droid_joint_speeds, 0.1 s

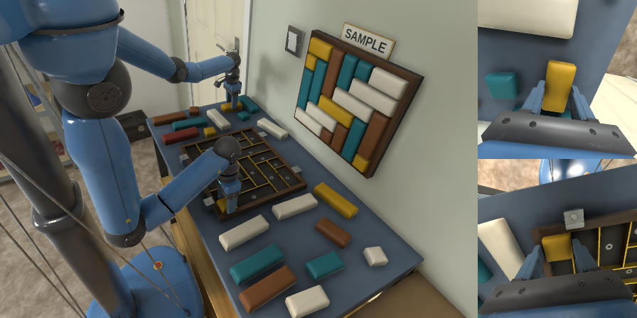R joints -12 -11 125 0 -114 11, 348 -160 42, 0 0 -100, -2 100 0, 58. L joints 20 44 44 0 -88 -18, 644 417 33, 0 0 -100, -3 100 0, 48. Torso joints 844. Base. Camera 99 -677 741, 36 66 -66, 89 -45 4

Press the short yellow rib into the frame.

[0.02, 0.02, -0.03, 0.00, 0.01, -0.01, 0.39, -0.01, 0.04, -0.08, 0.00, 0.04, 0.01, 0.60, 0.001, 0.000, 0.000, 0.00]
